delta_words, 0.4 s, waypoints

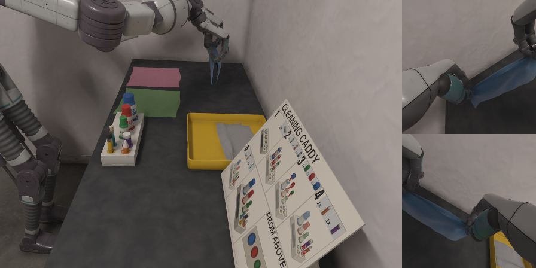R 88 430 1279, 5 100 0, 100 -5 2, 0, tips 22 52 151, 28 70 154, 6 57 150. L 77 428 1487, 4 100 0, -100 4 -3, 0, tips 23 -58 151, 29 -77 153, 6 -66 154. Base. Camera 611, 3 54 84, 100 -6 0

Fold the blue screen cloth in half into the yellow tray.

R right 8 up 4 near 60 tipright 2t503523490i501481493m500499499 L right 8 up 3 near 61 tipright 2t502476488i500513496m501509495 B500500500
